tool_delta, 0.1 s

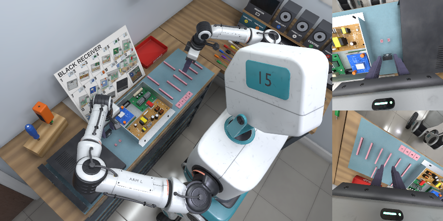R 237 965 802, -9 100 3, -32 0 -95, 28. L -128 1047 454, 0 100 0, -62 0 -78, 45. Base. Camera 1109, 12 87 48, 99 -14 0

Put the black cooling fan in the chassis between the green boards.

R500500500 L500500500500500500480 B500500500
